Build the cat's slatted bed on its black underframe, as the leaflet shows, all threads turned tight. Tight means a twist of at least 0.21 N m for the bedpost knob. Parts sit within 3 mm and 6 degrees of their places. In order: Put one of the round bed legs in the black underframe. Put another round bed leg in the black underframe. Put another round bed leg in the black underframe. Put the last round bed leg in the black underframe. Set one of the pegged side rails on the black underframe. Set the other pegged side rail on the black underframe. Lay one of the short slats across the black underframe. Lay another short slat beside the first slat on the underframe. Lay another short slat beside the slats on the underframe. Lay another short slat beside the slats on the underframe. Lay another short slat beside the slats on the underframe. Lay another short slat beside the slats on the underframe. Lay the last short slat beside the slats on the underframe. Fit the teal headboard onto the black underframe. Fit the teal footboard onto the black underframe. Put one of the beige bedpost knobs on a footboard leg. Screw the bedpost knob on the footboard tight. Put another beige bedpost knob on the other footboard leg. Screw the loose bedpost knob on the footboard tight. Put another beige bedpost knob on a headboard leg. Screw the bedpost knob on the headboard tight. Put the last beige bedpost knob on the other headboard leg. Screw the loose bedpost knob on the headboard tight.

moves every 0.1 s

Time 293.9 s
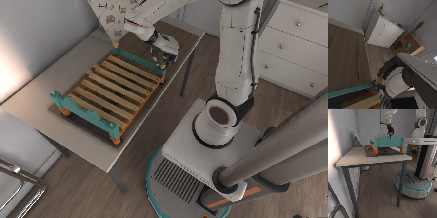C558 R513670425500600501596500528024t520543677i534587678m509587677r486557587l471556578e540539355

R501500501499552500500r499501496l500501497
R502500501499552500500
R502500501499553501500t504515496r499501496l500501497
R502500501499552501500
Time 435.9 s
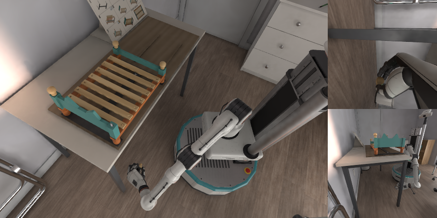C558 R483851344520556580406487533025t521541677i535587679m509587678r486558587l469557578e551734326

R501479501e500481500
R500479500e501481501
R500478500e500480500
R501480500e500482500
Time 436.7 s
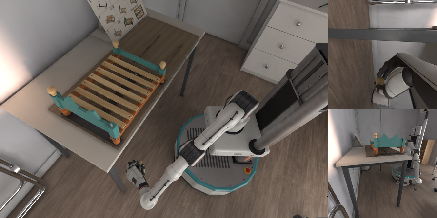C558 R483834344520556580406487533025t521541677i535587679m509587678r486558587l469557578e551717326

R501480501e500481500
R500480501e500482501
R500479500e500481500
R500479500e500481500
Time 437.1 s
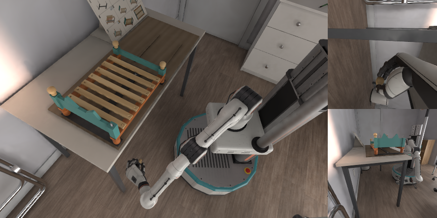C558 R483825344520556580406488533025t521541677i535587679m509587678r486558587l469557578e551708326

R501480500e501482500
R500479501e500481501
R500478500e500480500
R500480500e500481500
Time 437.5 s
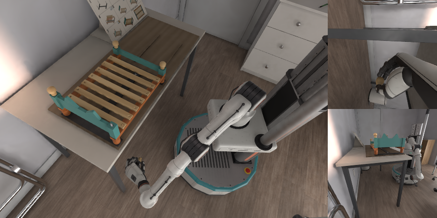C558 R483816344520556580406487533025t521541677i535587679m509587678r486558587l469557578e551699326

R501482500e501484500
R501481501e501483501
R500478501e500480500
R500478501e500480500
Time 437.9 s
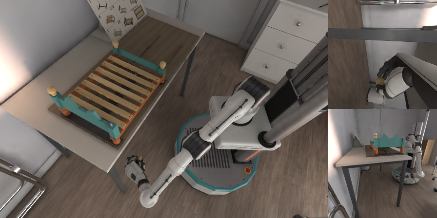C558 R483808344520556580406487533025t521541677i535587679m509587678r486558587l469557578e551691326

R501479500e500481500
R501480500e501482500
R501481500e501483501
R500483501e502487502
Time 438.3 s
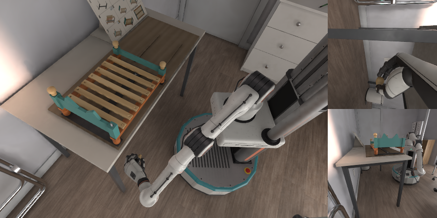C558 R483800344520556580406487533025t521541677i535587679m509587678r486558587l469557578e551683326

R500487501e502491502
R501491501e501493501
R501493500e500495500
hold
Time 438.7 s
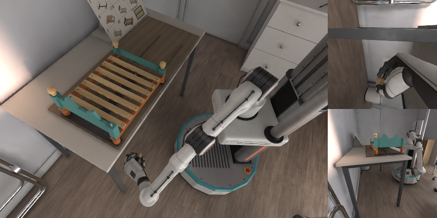C558 R483796344520556580406488533025t521541677i535587679m509587678r486558587l469557578e552679327

hold
hold
R505489498498501502500
R511479495495502503500
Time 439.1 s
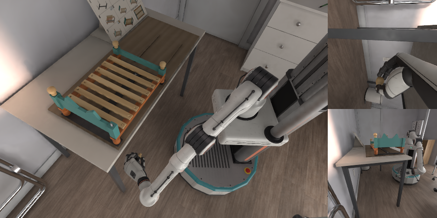C558 R484795343520557580407487533025t521541677i535587679m509587678r486558587l469557578e551676326

R516469493493502504500
R520464493492502504500
R522458491491503505500
R524455490490504506500
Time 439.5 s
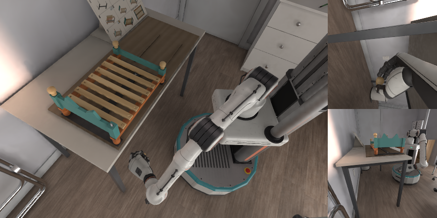C558 R491781340518568571408485537025t521541677i535587679m509587678r486558587l469557578e551649321

R524451491489505506500
R523449492488505506500
R520449493488505506500
R517447495488505506500
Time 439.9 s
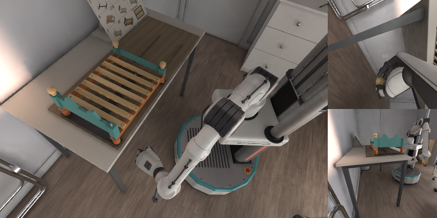C558 R501761335514581557412484545025t521541677i535587679m509587678r486558587l469557578e557619322

R514444497487505507500
R511445499486505507500
R508444501486506507500
R505443502486506508500
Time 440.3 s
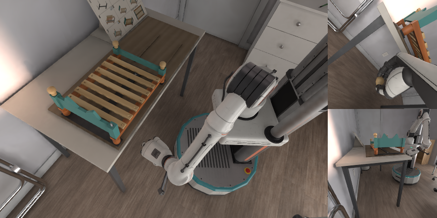C558 R506738334508593537417485554025t521541677i535587679m509587678r486558587l469557578e568592334

R503444503486505508500
R501445505487505508500
R499445506487505507500
R497445506487505507500
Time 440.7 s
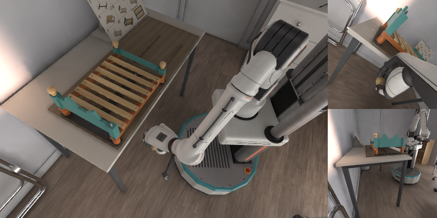C558 R506715334498599515423489562025t521541677i535587679m509587678r486558587l469557578e583573351

R495447507487504507500
R493446507488504507500
R491446508488504507500
R489447508488504507500
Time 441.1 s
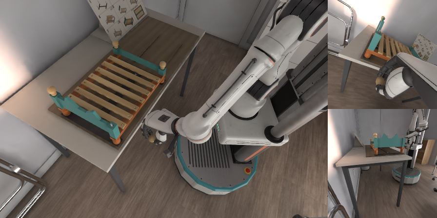C558 R502692335488599496428494569025t521541677i535587679m509587678r486558587l469557578e598564368

R488449510489504506500
R488452510490504506500
R489458508492503505500
R492468506494502504500
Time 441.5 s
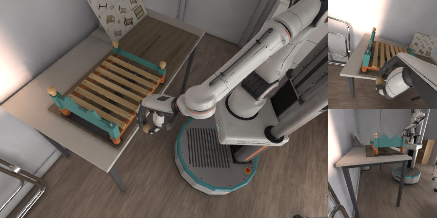C558 R496672338480596482432500573025t521541677i535587679m509587678r486558587l469557578e611561379

R495481504496501503500
R497492502
hold
hold
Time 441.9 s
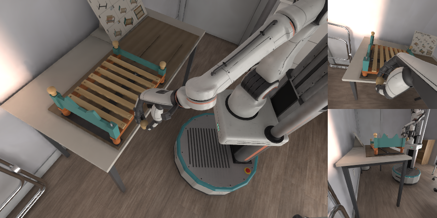C558 R494667338478595478432501573025t521541677i535587679m509587678r486558587l469557578e613561381

hold
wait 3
R501500501
hold
hold
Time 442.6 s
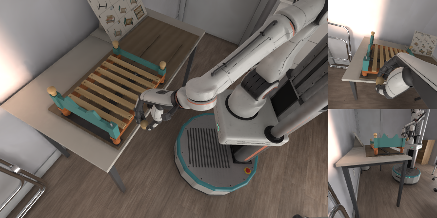C558 R495667338477595478432501574025t521541677i535587679m509587678r486558587l469557578e613561381

hold
R501497501
R501492501e500493500
R500485501e499484500
R500478501e500479500
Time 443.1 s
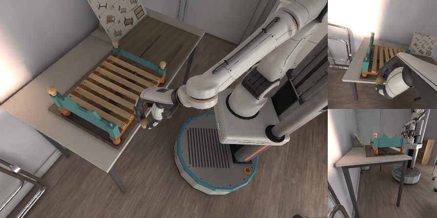C558 R495664339477595478432501573025t521541677i535587679m509587678r486558587l469557578e614558381

R501473501e502479501
R501473501e502479501
R500477501e500479500
R500481501e499480499
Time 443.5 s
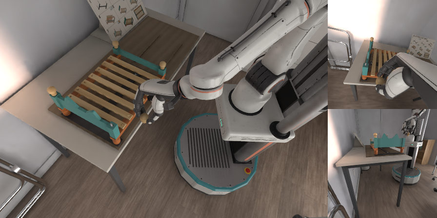C558 R495653339477595478432501573025t521541677i535587679m509587678r486558587l469557578e614549381

R501480501e500480500
R501479501e500480500
R501480501e499480500
R500480501e499480499
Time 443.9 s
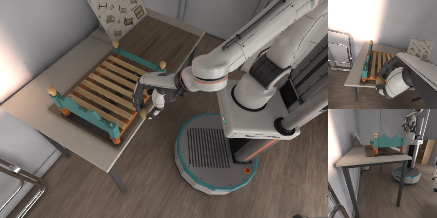C558 R495644339477595478432501574025t521541677i535587679m509587678r486558587l469557578e614540381

R500482501e498479499
R501488501e497482498
hold
hold
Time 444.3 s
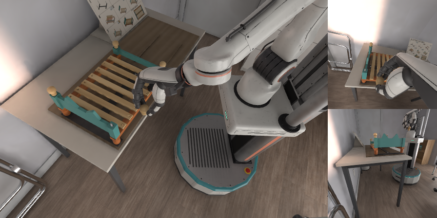C558 R495639339478595478432501574025t521541677i535587679m509587678r486558587l469557578e613533381

hold
hold
hold
B502502500
